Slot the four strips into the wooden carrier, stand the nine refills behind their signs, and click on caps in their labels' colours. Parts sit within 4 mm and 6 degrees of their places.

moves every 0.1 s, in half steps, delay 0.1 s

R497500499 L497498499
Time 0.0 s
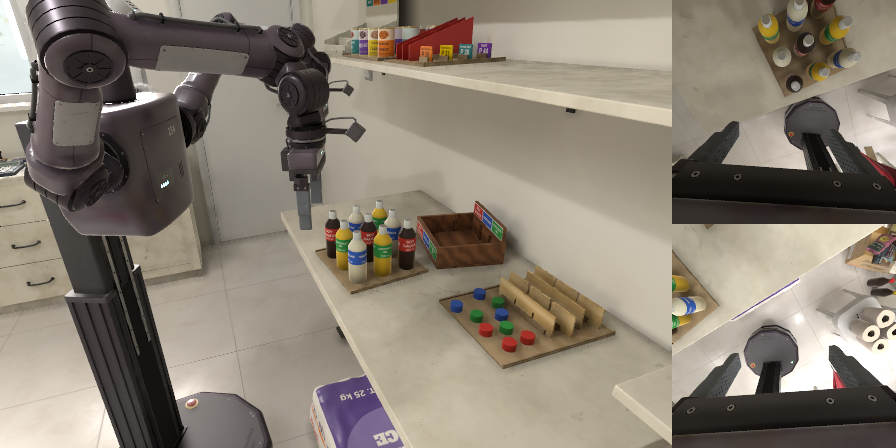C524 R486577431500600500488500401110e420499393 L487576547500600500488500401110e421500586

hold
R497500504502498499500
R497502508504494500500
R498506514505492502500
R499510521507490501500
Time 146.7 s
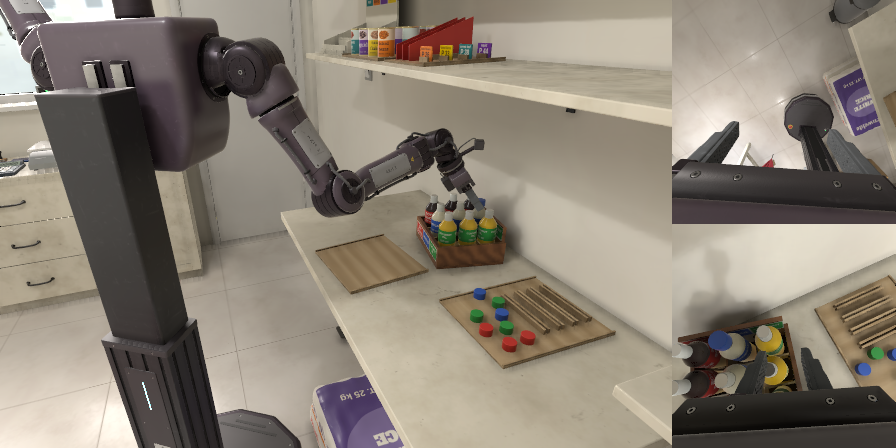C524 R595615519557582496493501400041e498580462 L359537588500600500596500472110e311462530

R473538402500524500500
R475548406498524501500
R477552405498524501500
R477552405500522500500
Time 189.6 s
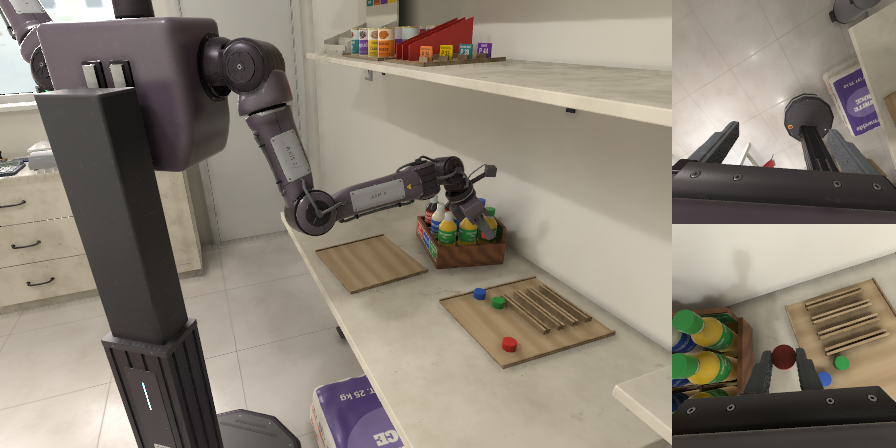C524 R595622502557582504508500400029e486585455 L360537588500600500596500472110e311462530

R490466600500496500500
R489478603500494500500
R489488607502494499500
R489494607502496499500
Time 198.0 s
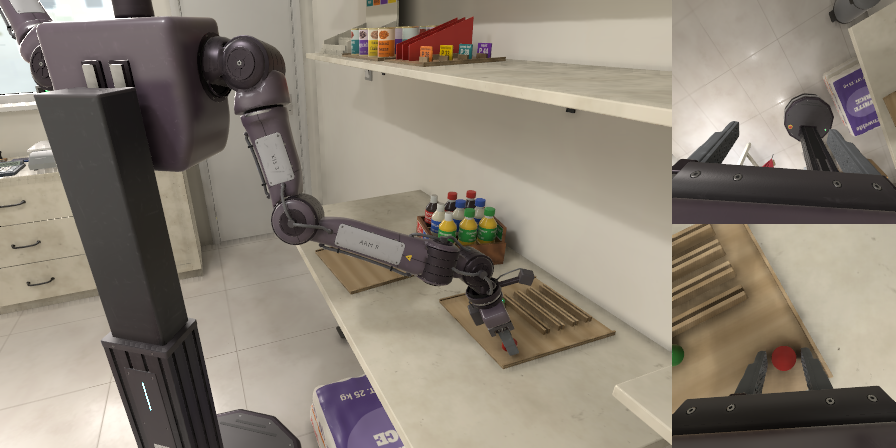C524 R589658430546589496491500400042e478585444 L360537588500600500596500472110e311462530

hold
R497498499500500500460
R497500499500500500460
R497500499500500500460
hold
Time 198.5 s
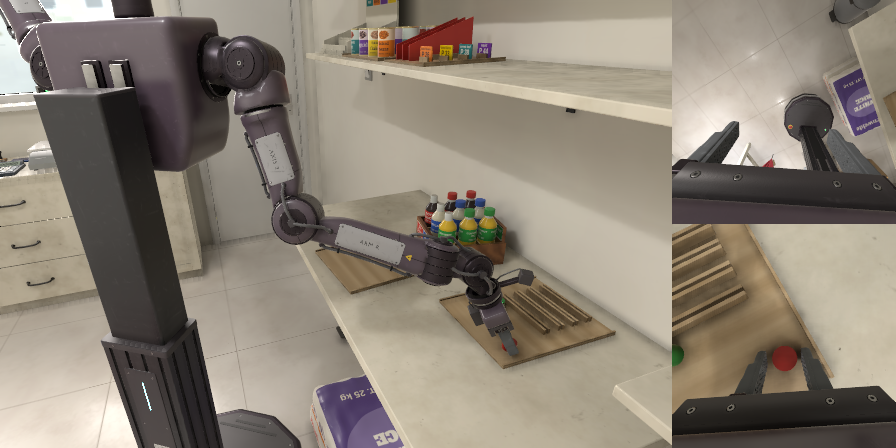C524 R589658430546589496491500400042e478585444 L360537588500600500596500472110e311462530

R499498498500500500460
hold
hold
R497498499
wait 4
R497478508
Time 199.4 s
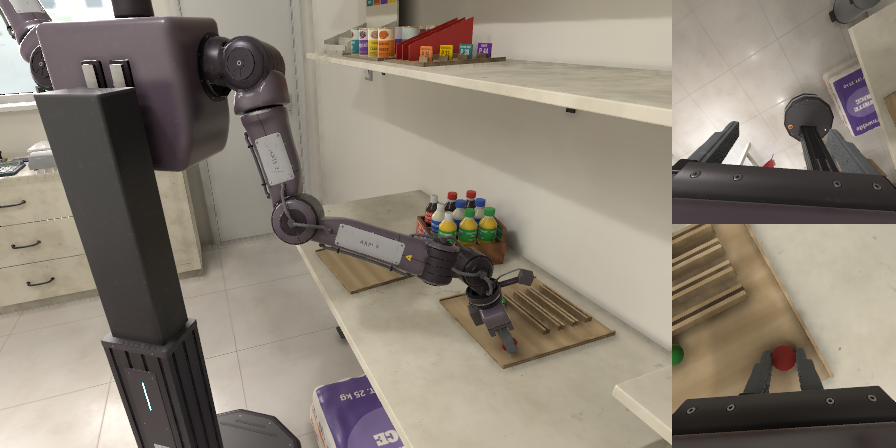C524 R589658430546589496491500400029e478585444 L360537588500600500596500472110e311462530

R497458521
R494452547499498498500
R490454571500496500500
R489454589502494499500
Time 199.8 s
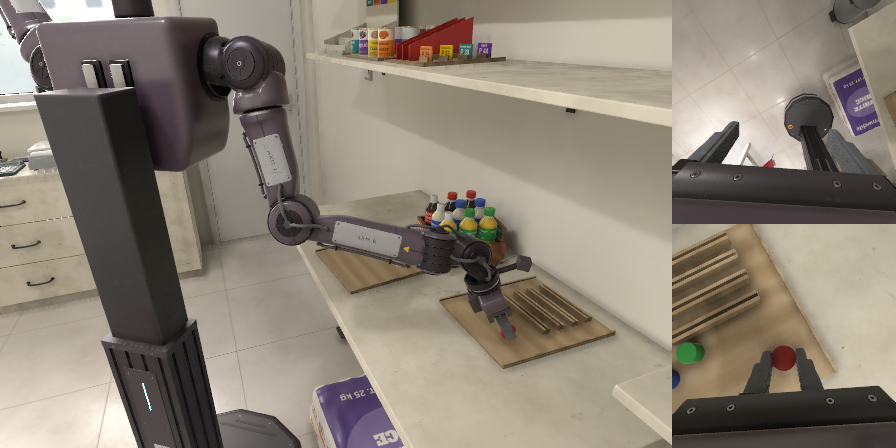C524 R588651435546588496491500400029e475586446 L360537588500600500596500472110e311462530

R489456598502494499500
R489458598500494500500
R489456598500494500500
R488458601500494500500
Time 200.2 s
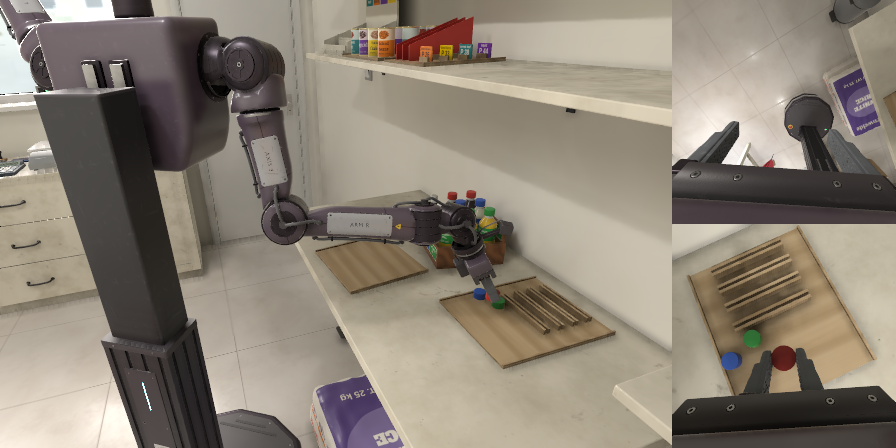C524 R586641457547588498495500400029e471588451 L359537588500600500596500472110e311462530

R488458601500494500500
R490456600502494499500
R489458598502494499500
R490458600500494500500
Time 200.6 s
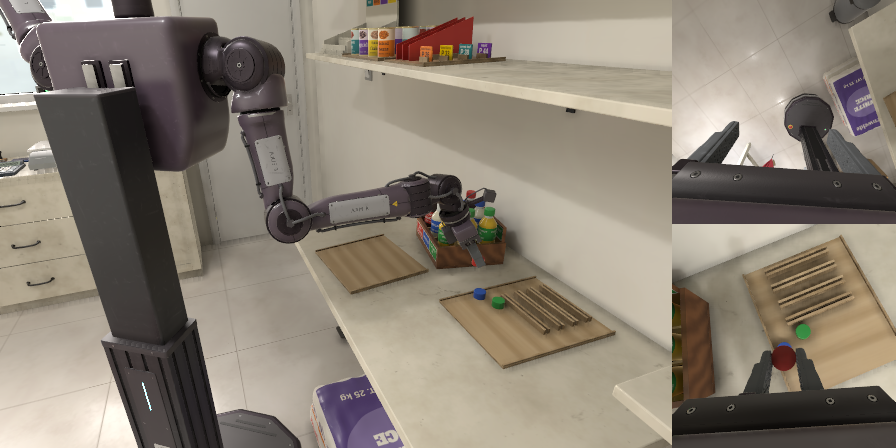C524 R584632479547588500500500400029e472588453 L359537588500600500596500472110e311462530

R490456600501494502500
R490456600501492502500
R487460599500492500500
R486466602500494500500
